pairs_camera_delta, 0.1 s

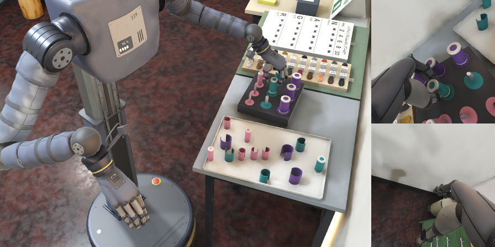R -148 220 1116, 3 69 72, 74 47 -48, 96, tips 15 -12 123, 21 106 124, 4 106 125, -13 107 122, -28 104 102. L 359 -173 1710, 4 71 70, -93 -23 29, 22, tips 15 -29 124, 23 -66 125, 7 -65 126, -10 -42 56, -22 -42 51. Base. Camera 1234, -3 -69 -72

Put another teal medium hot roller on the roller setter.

R: position x=+0 y=+0 z=+0 | L: position x=+0 y=+8 z=+8 rotation rx=+0.0 ry=+0.0 rz=-0.1 grip=-15 thumb thumb_x=+0 thumb_y=-11 thumb_z=-3 index index_x=-1 index_y=+5 index_z=-2 middle middle_x=-1 middle_y=+6 middle_z=-2 ring ring_x=+0 ring_y=+0 ring_z=+1 little little_x=+0 little_y=+0 little_z=+0 | base forward=+0 left=+0 turn_left=+0.0
